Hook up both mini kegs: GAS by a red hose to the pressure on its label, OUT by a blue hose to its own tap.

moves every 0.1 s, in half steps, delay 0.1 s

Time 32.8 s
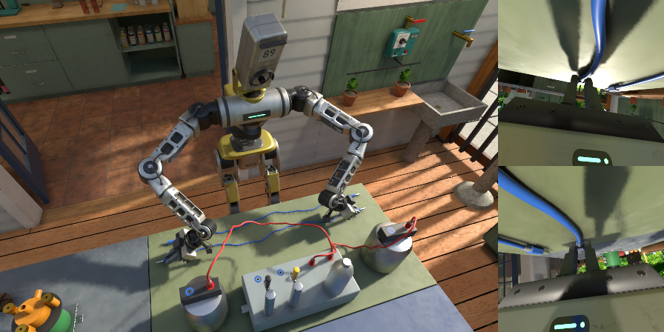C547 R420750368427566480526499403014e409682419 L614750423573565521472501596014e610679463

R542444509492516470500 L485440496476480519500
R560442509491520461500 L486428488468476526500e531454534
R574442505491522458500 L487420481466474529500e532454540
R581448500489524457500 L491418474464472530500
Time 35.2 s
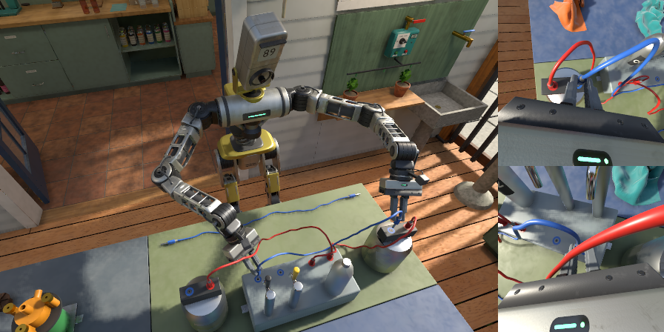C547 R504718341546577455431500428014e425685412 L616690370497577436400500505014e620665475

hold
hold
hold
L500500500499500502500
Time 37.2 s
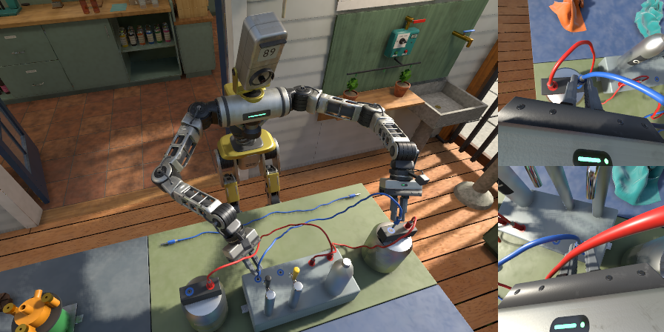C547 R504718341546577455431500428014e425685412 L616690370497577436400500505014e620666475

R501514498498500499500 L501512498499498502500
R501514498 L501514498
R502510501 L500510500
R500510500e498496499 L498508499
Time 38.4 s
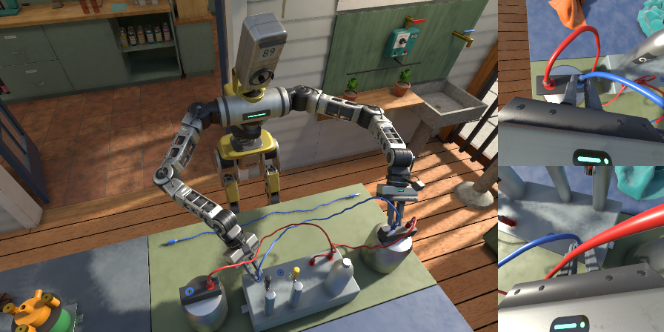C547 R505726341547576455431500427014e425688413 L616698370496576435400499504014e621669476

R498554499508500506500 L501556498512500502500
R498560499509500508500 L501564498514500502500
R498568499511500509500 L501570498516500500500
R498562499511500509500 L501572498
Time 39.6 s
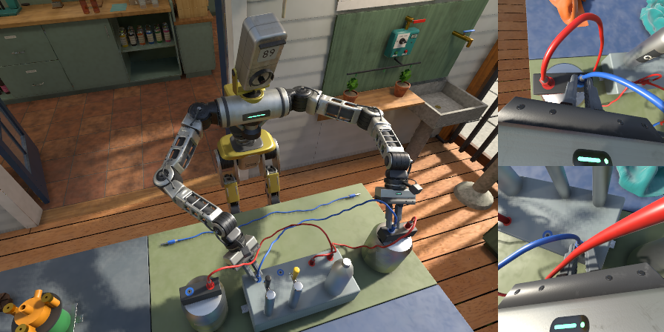C547 R504729341547576455431500427014e424690413 L616701370497576435400499504014e621670477

hold
L500498500
hold
R502496501499500502516 L500498500500500500516
hold
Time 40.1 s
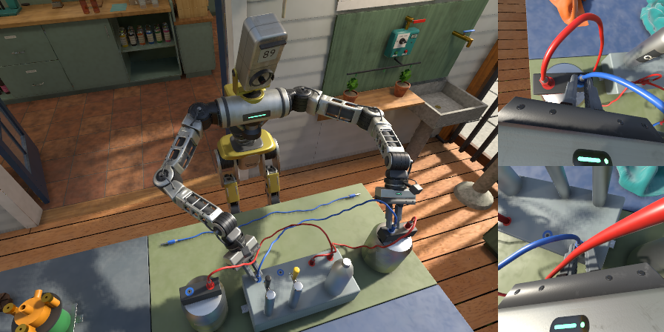C547 R505728341547576455431499427030e425690413 L616701370497576435400499504028e621670477

hold
hold
R497502500500500500504 L500502503502500501504
R488494508 L500494516
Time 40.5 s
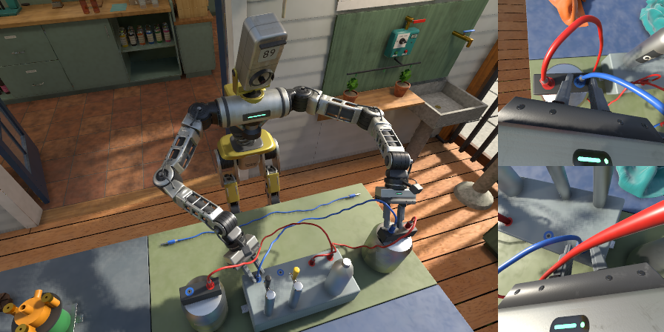C547 R505728341547576455431499427034e424689413 L616701370497576435400499504034e621670477

R475484521 L501482533501502498500
R452478536502498504500e449482517 L502476557504504495500
R434478544504494511500e440474522 L501480577511508491500
R425486549507488526500e452470517 L500492584523518482500
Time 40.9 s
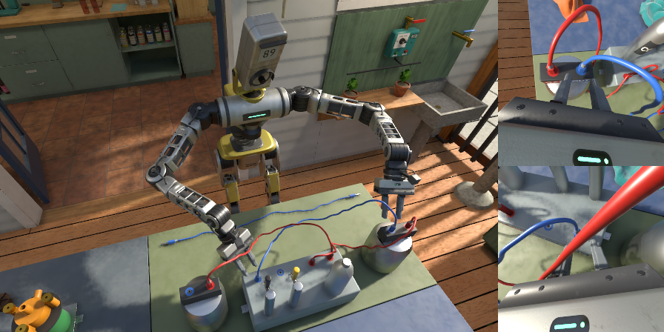C547 R495724348545578456433497426034e414686417 L616696381498578438400502507034e625668486

R422496547511480540500e468468510 L500506584535526474500
R420502543513476547500e481470505 L500518581540528471500
R419508544514476548500e483470504 L500526578541528469500
R419512544514476548500e485476506 L498532577540530468500
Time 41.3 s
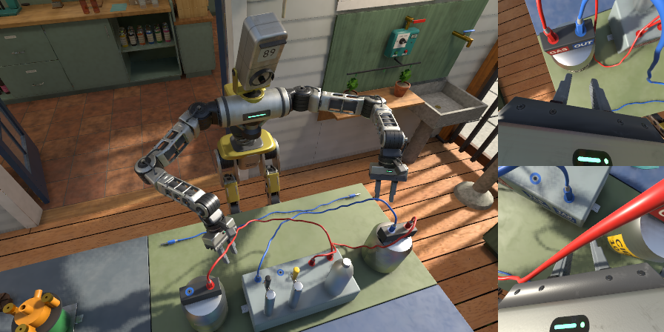C547 R477724358523592469449484416034e408679419 L616699399506592461406518529034e626665490

R419512541511476549500 L500538575540530468500
R417514540511476549500 L499542572540528471500
R418514539511476549500 L499546570540528471500
R418514539514476548500 L499548567538528470500
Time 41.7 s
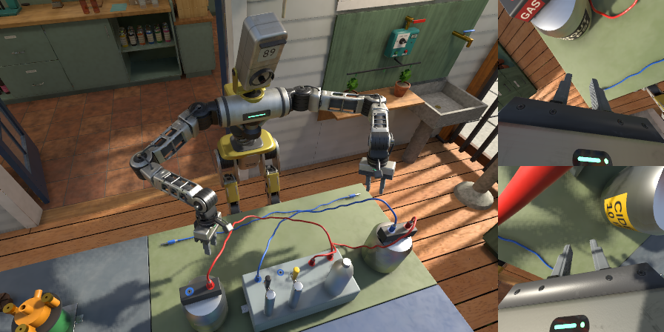C547 R459727367492597478473477407034e405676421 L616708416522597487421526556034e627665491

R418514539514476548500 L499550564538528470500e498504493
R420514540511476549500 L497554563538528470500e496504489
R420514540511476549500 L498556561538528470500
R421516538513476547500 L501558558538528470500
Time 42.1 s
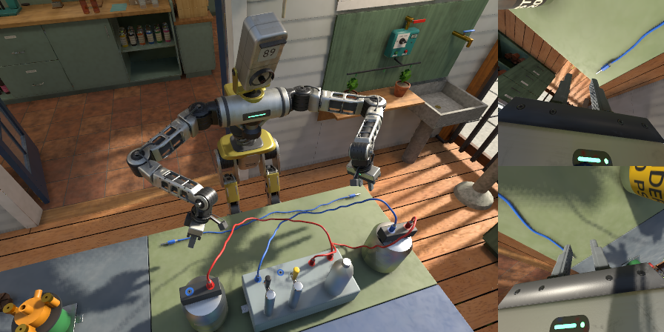C547 R441730376461590483499481402034e402675423 L615720430544590507442522578034e626666489

R421518538511478546500 L499560554538528470500
R425526539511478546500 L497564550537526471500e487508463
R432532534511478543500 L497564541536526473500e480500452
R447536526510482537500 L498556530531522476500e477502450
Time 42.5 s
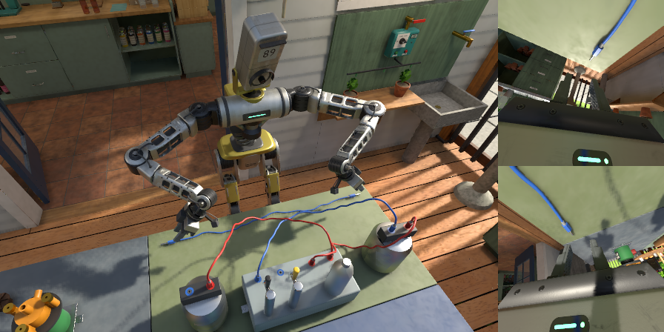C547 R425735384435574481521493402034e398677426 L615734441565573519464508593034e623668481

R462538518507486529500 L499548520524516481500
R480534509504492517500 L501538511513510490500
R491528505502498507500 L501530506505504497500
R497516503 L500518503
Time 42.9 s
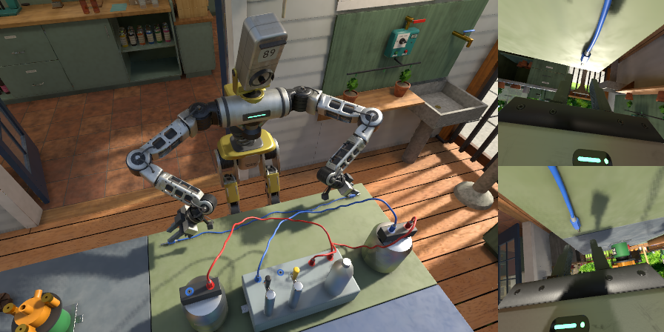C547 R419742387426564479528500404034e399680426 L615742444574564521472500596034e620672475

hold
R501502498
hold
hold
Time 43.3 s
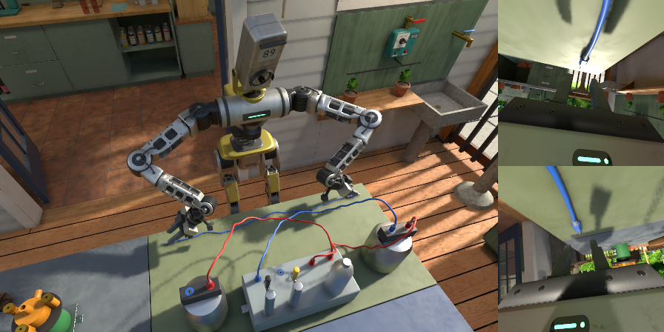C547 R419743387426564479528500404034e399681426 L615743444574564522472500596034e620672475

hold
R502510501500500500493 L500510500500500500493
R503520503e508502494 L501522498
R502528501 L500530497
R501530498 L498532499
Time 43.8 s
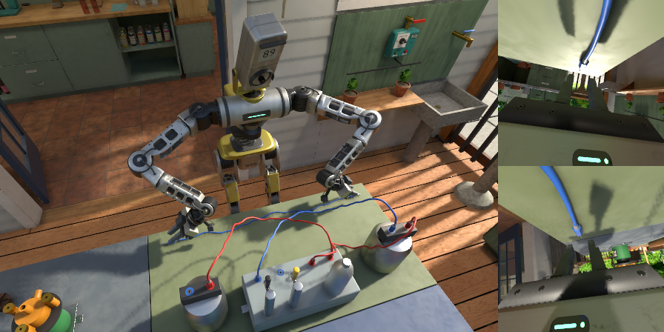C547 R419747387426564479528500404027e400681425 L615747443574564522472500596027e619674474

R500528500 L500528500
R500522500 L500522500
R500514500 L500516500
R500508500498500499473 L500510500500500500473
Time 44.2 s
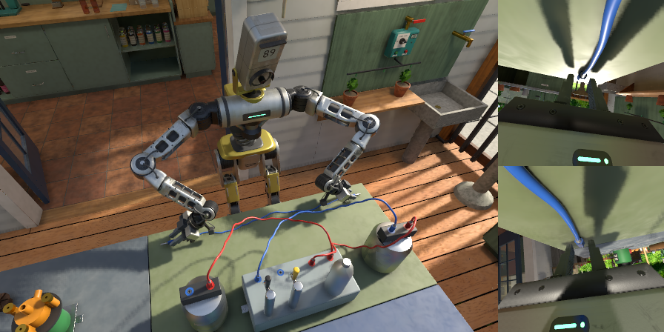C547 R420752387426564479528500404027e402684425 L615752443574564522472500596027e618677473

R500504500
hold
hold
L498498499
R503488503 L491484498
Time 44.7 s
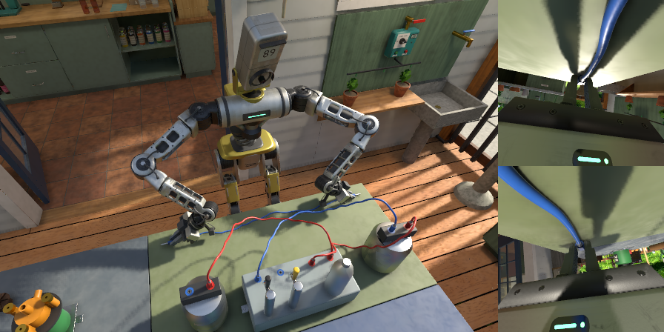C547 R420753387427564478528499404014e402684425 L615753443574564522472500596014e618677473

R506472505500502497500 L480468496497500503500
R513450500494512485500 L458450485490492512500
R521432494487520471500 L436438467479486522500e501464496
R525422482484526463500 L417438449473482529500e490450478
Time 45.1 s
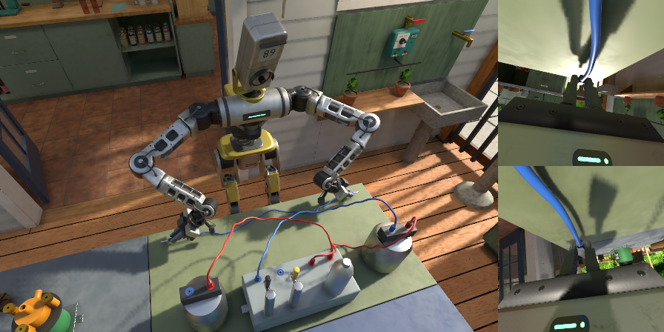C547 R422744387431569480522494403014e398679427 L608744441568570520468504595014e618672472

R529416472482530459500 L405444436470480532500e482458469
R532416459481530458500e493476505 L398452428470478532500e477476468
R533420452479530456500e491474505 L398458425469478534500e476488467
R532424446480530455500 L398462420468478536500e474494468
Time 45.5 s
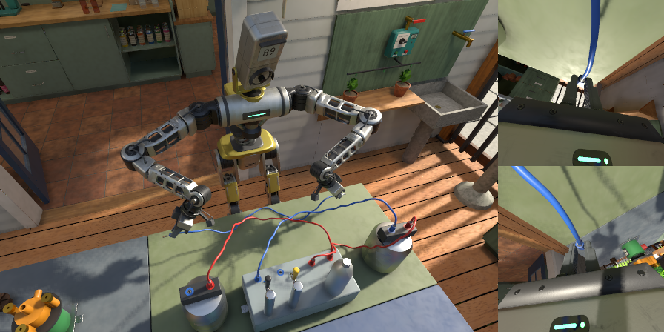C547 R429726380451586483495478403014e395673429 L587733427547588511452515586014e613666465

R533424442480532455500 L399464415466478534500e470494467
R534432440481532458500e506488492 L402470415467480533500e467498465
R535434436481530458500 L401470412467480533500e466506466
R534434432479530456500e512484489 L403472411466478534500e466514466
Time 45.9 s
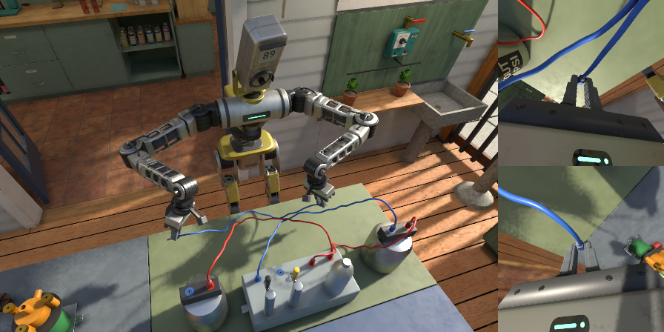C547 R436710367477595478463471412014e396669427 L565724408522597494434520572014e606665457

R533440429479530456500e512488489 L405476408468478536500
R535442427479530456500 L407476402466478534500
R534448425479530456500 L410480402467480533500
R534452419479530456500 L414480397466480534500
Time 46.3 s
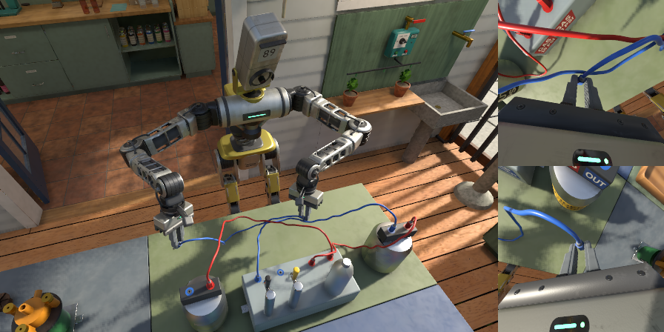C547 R444697351503594466435476428014e400667424 L544719387500596472418516555014e596669449

R535456417479530456500 L422480391466478534500
R534466416481530458500 L433484387467478533500
R530476418481528461500 L446490387467480530500
R525492427484522469500 L464500400475486524500e447518479
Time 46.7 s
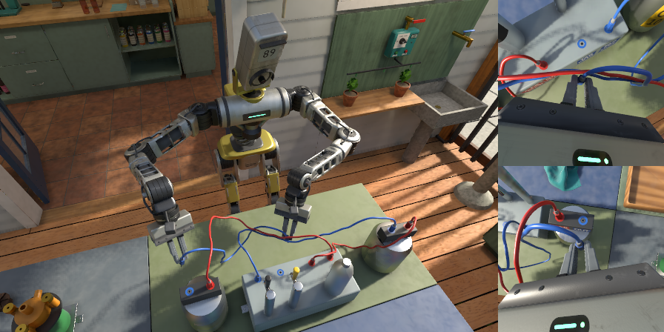C547 R451688333523583450415492448014e407668419 L527715363483584449408505538014e584674443

R520504441490514481500 L483510418484492513500
R512512463 L496516445491496505500
R506516484498502499500 L502522470
R502512494 L503516487
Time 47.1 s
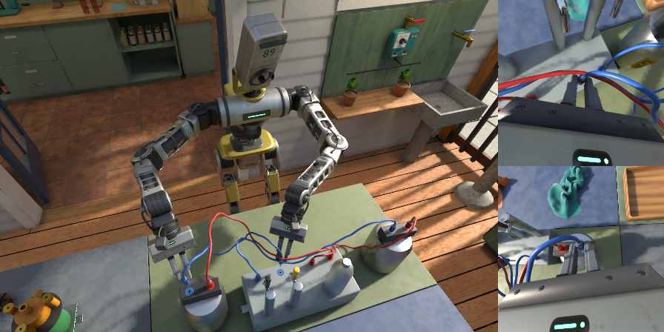C547 R455689322528577442410500456014e411670416 L524717348479577439405500532014e575677441

hold
hold
hold
hold
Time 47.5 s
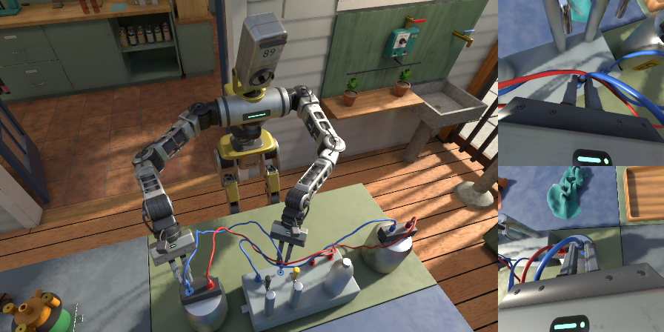C547 R455690321528577442410500456014e412670416 L524718347479577439405500532014e575677440

hold
R499500502
hold
hold
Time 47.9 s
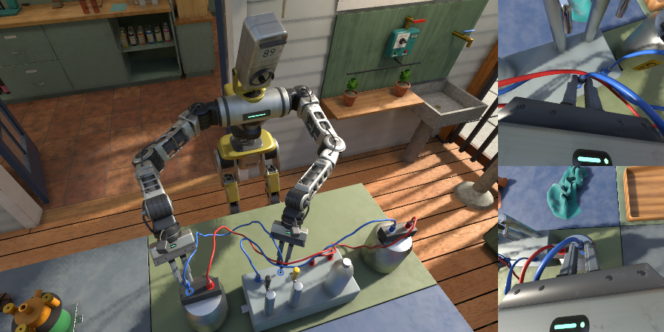C547 R455690321528577442410500456014e411670416 L524718347479577439405500532014e575677440

hold
hold
hold
hold
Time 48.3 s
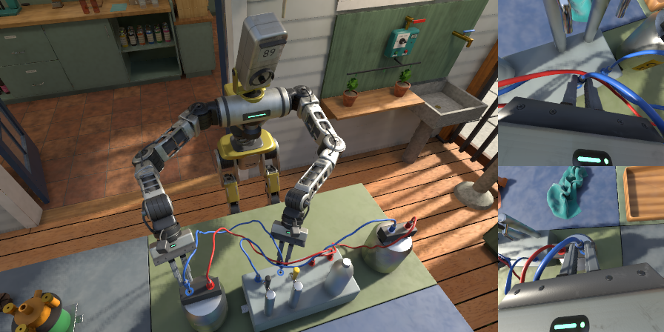C547 R455690322528577442410500456014e411670416 L524718347479577439405500532014e575677440

hold
hold
hold
hold
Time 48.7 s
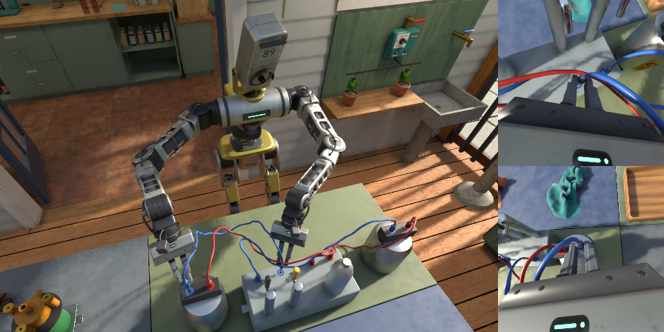C547 R455690322528577442410500456014e411670416 L524718347479577439405500532014e575677440

hold
R498508499498500499500 L498506499
R498514499 L498512499500498503500
R498514499 L498514499
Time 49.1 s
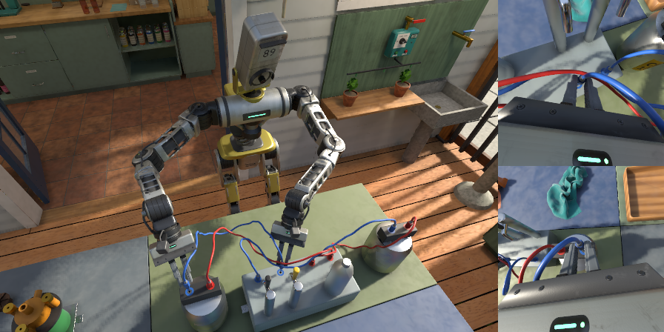C547 R455691321528576442410500456014e411671416 L524719347479577439405499532014e575678440

R501510498 L501510498
R502508501 L501508498
R500510500 L500510500
R498512499501500498500 L499512502
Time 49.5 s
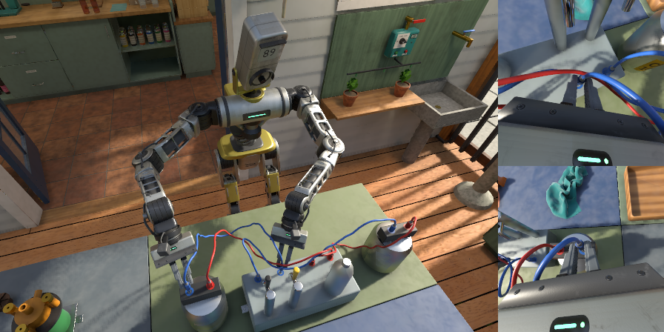C547 R455694321528576442410500456014e410672416 L524722346479577439405499531014e574679441

R500514500 L500514500
R500522500 L498520499
R500526500502500501500e497500500 L498526499503500500500
R498532499504500501500 L500532500506500499500
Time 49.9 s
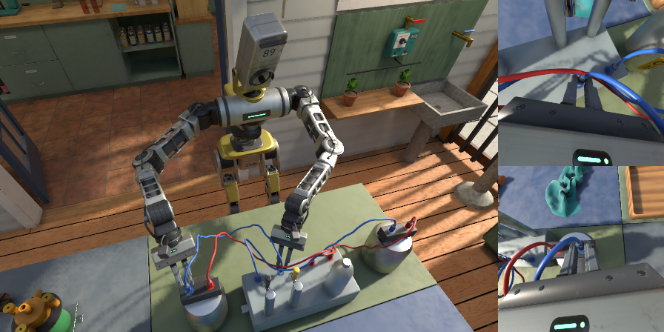C547 R455696322529576441410500456014e410672417 L524724346479576439405499531014e574681441

R500542497507500501500 L500544500
R500548497509500502500 L500550500510500498500
R498554499509500505500 L500554500
R498562496513498506500 L500564500513500497500
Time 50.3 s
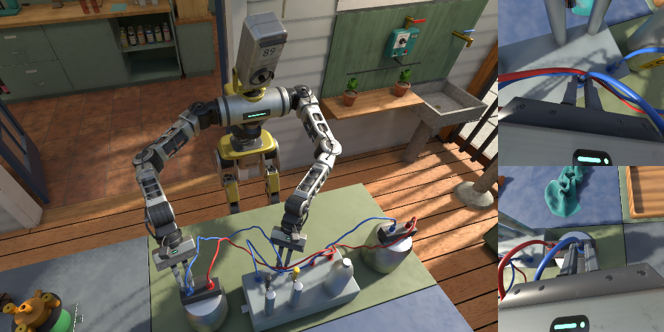C547 R455698322529575440410500456014e410674417 L524726346479576439405499532014e572682441

R498570496 L501570498
R498562496515500504500 L502574501515500497500
R498560496 L502574501
R497562497 L503570503
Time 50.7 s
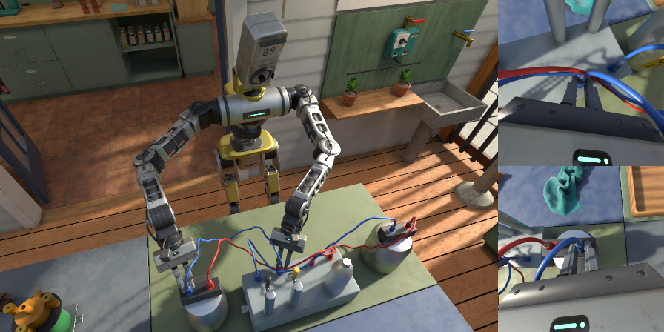C547 R455701322529576441410501456014e410675417 L524729346479576439405499532014e572684441

R497560497
R497546497512500505500 L502546501513498497500
R500528497507500504500 L502526501507498498500e501496498
R500514497505500504500 L499510502504500498500
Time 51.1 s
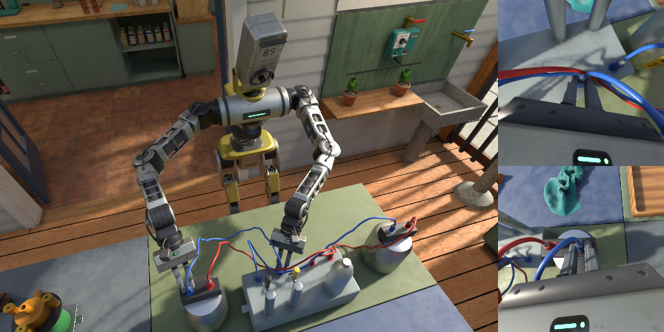C547 R455701322529575441410501456014e409675417 L524729346479576438405499531014e573684441

R500502497502500501500 L499498502503500500500
R500498497 L499496502
L499494502
hold
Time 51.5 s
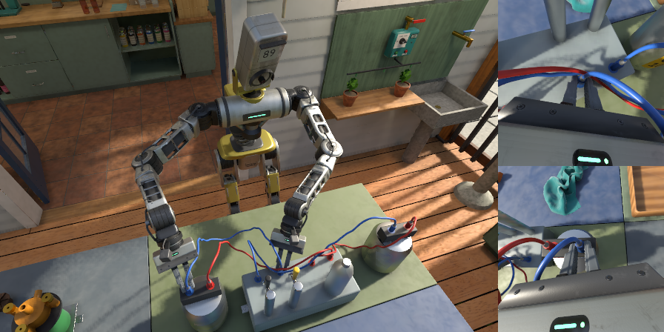C547 R455701321529576442410501456014e409674417 L524729346479576439405499531014e574683441

hold
L499498502
R501498498499500502516 L497500500500500500510
L497500500500500500507
R500500500
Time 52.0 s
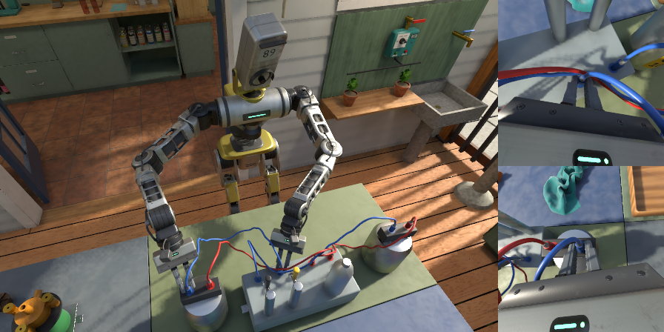C547 R455701321529576442410500456030e409674417 L524729346479576439405499531024e573683441

L502504501
L502502501
L502494501
L500482500
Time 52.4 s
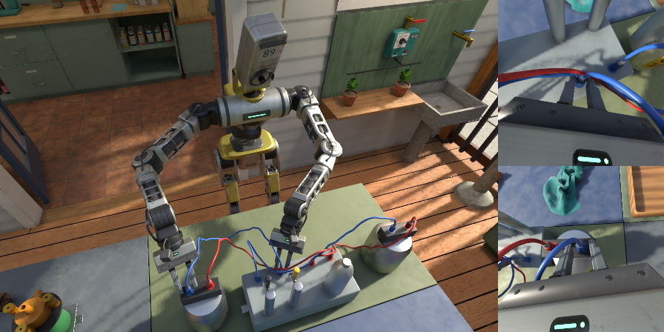C547 R455701321529576442410500456030e409674417 L524729346479576439405499531021e574682441

L498470493
L497464487
L496476492
hold
